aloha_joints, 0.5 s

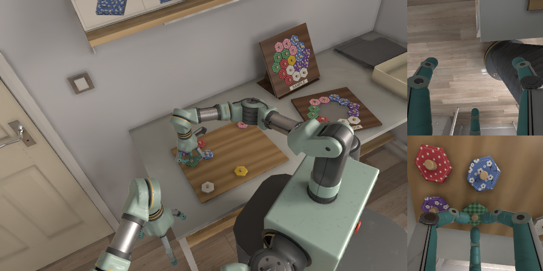R joints 81 18 -77 70 -142 119 56, 597 -104 833, 0 0 -100, -70 72 0, 23, tips 0 -20 132, 17 10 132, -17 10 132. L joints 96 56 -75 127 -122 131 -64, 375 254 958, 0 0 -100, 0 -100 0, 142, tips 0 82 147, 71 -41 147, -71 -41 147. Torso joints 266. Base. Camera -57 435 1781, 51 -50 -70, -78 -61 -14
[1.676, 0.973, -1.304, 2.221, -2.133, 2.278, -1.110, 1.00, 0.000, 0.082, 0.147, 0.071, -0.041, 0.147, -0.071, -0.041, 0.147, 1.419, 0.311, -1.338, 1.227, -2.482, 2.085, 0.976, 0.16, 0.000, -0.020, 0.132, 0.017, 0.010, 0.132, -0.017, 0.010, 0.132, 0.266, 0.000, 0.000, 0.000]

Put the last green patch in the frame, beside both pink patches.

[1.676, 0.973, -1.304, 2.221, -2.133, 2.278, -1.110, 1.00, 0.000, 0.082, 0.147, 0.071, -0.041, 0.147, -0.071, -0.041, 0.147, 1.393, 0.308, -1.339, 1.219, -2.488, 2.059, 0.984, 0.17, 0.000, -0.020, 0.132, 0.017, 0.010, 0.132, -0.017, 0.010, 0.132, 0.266, 0.000, 0.000, 0.000]
